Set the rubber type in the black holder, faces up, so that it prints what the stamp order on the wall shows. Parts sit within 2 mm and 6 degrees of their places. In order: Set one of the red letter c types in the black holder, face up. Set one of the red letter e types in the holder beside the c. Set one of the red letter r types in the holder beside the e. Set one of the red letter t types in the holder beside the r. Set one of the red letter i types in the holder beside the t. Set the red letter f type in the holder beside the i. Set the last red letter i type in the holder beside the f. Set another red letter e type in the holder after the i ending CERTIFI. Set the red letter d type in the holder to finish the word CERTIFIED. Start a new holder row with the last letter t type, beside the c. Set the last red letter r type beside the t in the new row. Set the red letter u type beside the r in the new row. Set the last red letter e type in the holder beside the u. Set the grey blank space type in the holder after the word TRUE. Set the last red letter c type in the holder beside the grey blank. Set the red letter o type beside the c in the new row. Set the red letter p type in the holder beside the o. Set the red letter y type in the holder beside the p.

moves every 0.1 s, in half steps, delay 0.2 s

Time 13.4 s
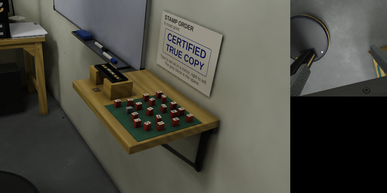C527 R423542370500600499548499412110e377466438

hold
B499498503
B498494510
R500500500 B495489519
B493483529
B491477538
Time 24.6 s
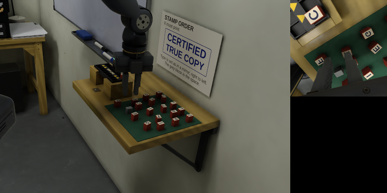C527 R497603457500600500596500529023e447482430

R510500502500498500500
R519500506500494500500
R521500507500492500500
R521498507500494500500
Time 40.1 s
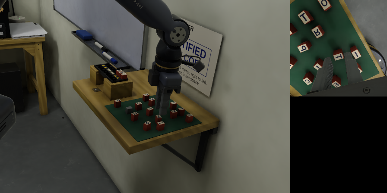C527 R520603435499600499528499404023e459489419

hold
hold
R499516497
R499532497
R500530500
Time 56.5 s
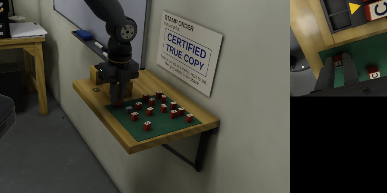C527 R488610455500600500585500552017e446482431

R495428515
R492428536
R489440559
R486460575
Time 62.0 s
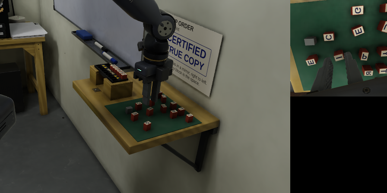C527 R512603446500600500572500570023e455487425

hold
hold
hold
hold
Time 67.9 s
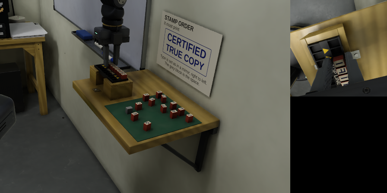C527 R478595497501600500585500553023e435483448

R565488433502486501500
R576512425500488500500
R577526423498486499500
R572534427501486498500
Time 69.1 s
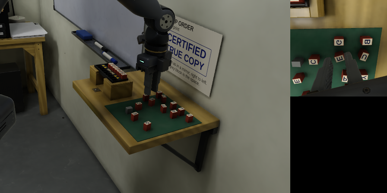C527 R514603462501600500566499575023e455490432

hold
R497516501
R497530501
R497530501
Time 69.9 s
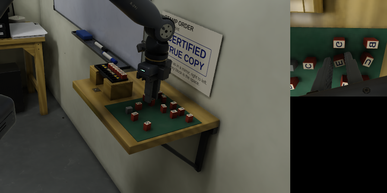C527 R514609461501600500565500576023e458494433

hold
R500498500500500500477
hold
hold
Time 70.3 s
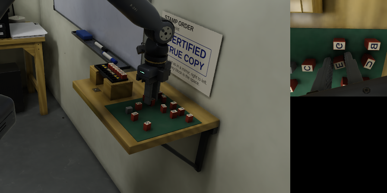C527 R514610461501600500565500576023e458494434

R498500499
R498498499
R498486499
R497468501
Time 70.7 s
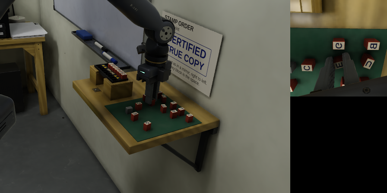C527 R514610461500600500565500576017e458494434

R492442507500504500500
R482428516500510500500
R465430533500512500500
R449446549500512500500
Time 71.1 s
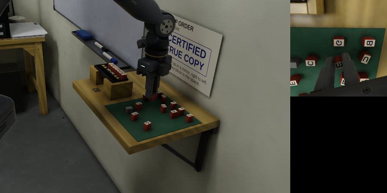C527 R513604462500600500566500575016e456491433

R437462562500512500500
R432478568500510500500
R431492570500510500500
R429498569500512500500
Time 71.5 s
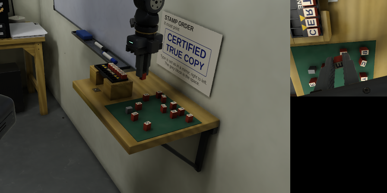C527 R503591472501600500573499569016e445483435

R430500567502512501500
R433500566502512501500
R441502557499510502500
R449502549499510502500
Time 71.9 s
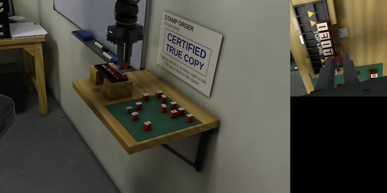C527 R488590488501600500578499562016e438481442

R465500533502512501500
R480498520502512501500
R490498508
hold
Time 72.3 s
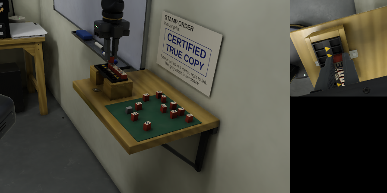C527 R477591498501600500583500555016e433482447

hold
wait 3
R501500498
hold
hold
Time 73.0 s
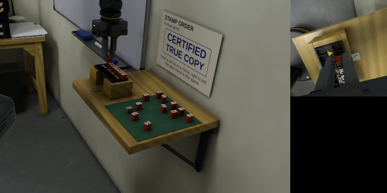C527 R476591500500600500585500553016e432482448

hold
R498510499
R498522499
R498524499
R500518500
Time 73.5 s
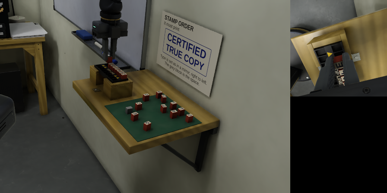C527 R476593500500600500585500553016e433483448

R500512500
R499510497
R499506497
hold
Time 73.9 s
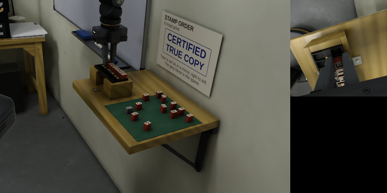C527 R476597500500600500585500553016e434484450

hold
R500500500500500500510
R500500500500500500507
hold
hold
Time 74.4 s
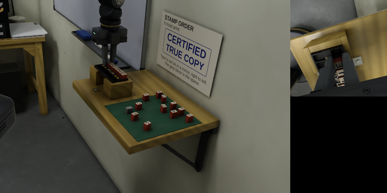C527 R476597500500600500585500553016e434485450

R499490497
R499476497
R504462486501498498500
R516452465501496498500
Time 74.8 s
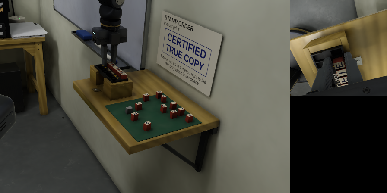C527 R476597500500600500585500553023e434485450

R531458435500494500500
R543478405499492502500
R549498391500492500500
R555512384500492500500
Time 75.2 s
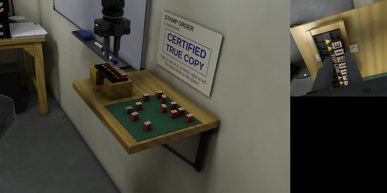C527 R479588492501600500583499555023e433479443

R554520386500492500500
R551524387498492499500
R551528387498492499500
R552532390498492499500
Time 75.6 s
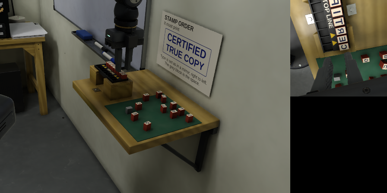C527 R491590468500600501580500560023e438477431

R551534391500492500500
R547532396501492498500
R540528411499494497500
R535524428498494499500
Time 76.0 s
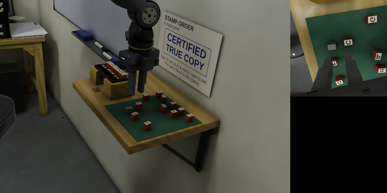C527 R503597443500600500576500565023e447479422

R523518449498492499500
R515510467498492499500
R507504484500494500500
hold
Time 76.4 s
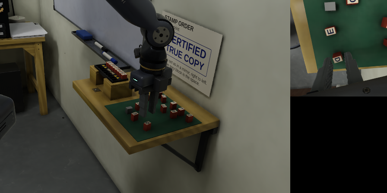C527 R510602427500600500572500569023e453483415

R498500499
hold
hold
hold
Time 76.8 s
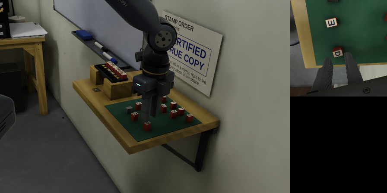C527 R511603425500600500570500571023e454483414

hold
R497498501
hold
R499498502
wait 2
R498516499
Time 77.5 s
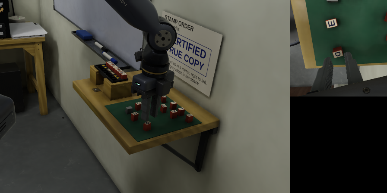C527 R511603425500600500570500571023e454483414

R498532499
R498532499
R498524499
R498512499
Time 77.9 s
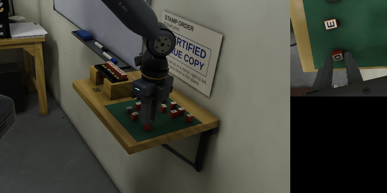C527 R511608425500600500570500571023e456485414

R498506499500500500477
hold
hold
hold
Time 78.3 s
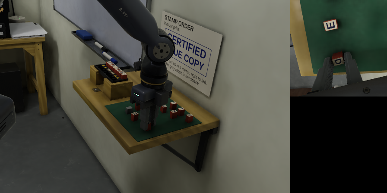C527 R511610425500600500570500571018e458487414

R500496500
R500484500
R497468501501502498500
R494444508500520500500
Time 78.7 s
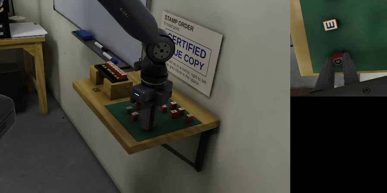C527 R511610425500600500570500571016e458487414

R489428519500540500500
R479426541498566499500
R469440563499586502500
R462456579499600502500
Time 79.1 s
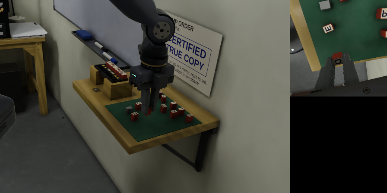C527 R510597428501600500584499555016e451481414

R459474587500606500500
R457488586500604500500
R456494588500606500500
R455500589500608500500
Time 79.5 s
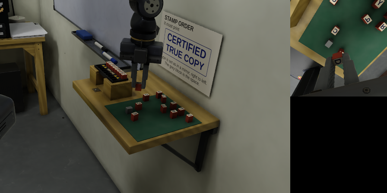C527 R503589443501600499600499492016e442476420

R458502588502606501500
R457504590502608501500
R456504588500608500500
R456506588500606500500
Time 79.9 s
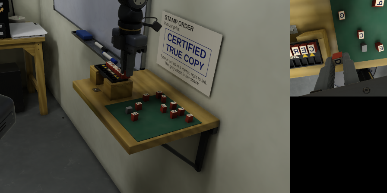C527 R492589465500600499555499417016e438476429

R455506589500608500500
R459504587500606500500
R459504585502604501500
R463504578502596501500
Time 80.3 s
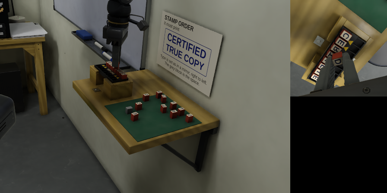C527 R483590483500600499488499401016e435479439

R469502565500582500500
R478500543500560500500
R487498523501538498500
R493498510501522498500
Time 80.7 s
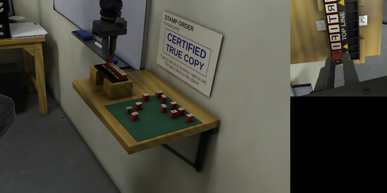C527 R475591501499600499423499436016e433482448

hold
hold
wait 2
R501498498
R502498496
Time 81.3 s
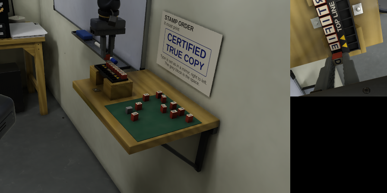C527 R474591503500600500415500447016e432483449

hold
hold
hold
R499512497
R499524497
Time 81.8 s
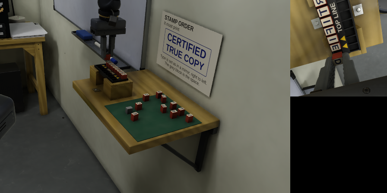C527 R474591503500600500415500447016e432483449

R501524498
R501518498
R499514497
R499512497
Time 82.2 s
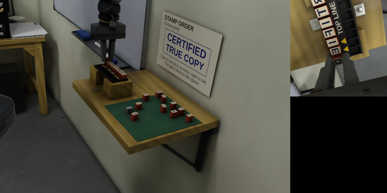C527 R474595503500600500415500447016e433484451

hold
hold
R498500499500500500510
R498500499500500500507
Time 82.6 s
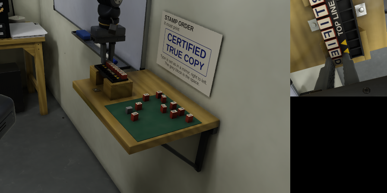C527 R474597503500600500415500447016e434486451

hold
hold
R501496498
R501484498
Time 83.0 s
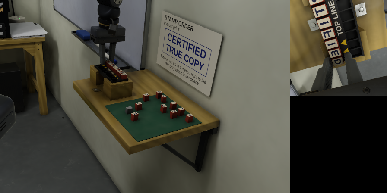C527 R474597503500600500415500447023e434486451

R502470495500496500495
R519456482502480501500
R540452465502464501500
R568466443500452500500
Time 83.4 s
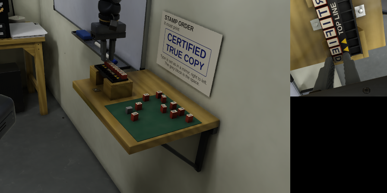C527 R475593502500600500417500445018e433484450

R585488424500446500500
R594506418500444500500
R593516417500444500500
R594524418500444500500
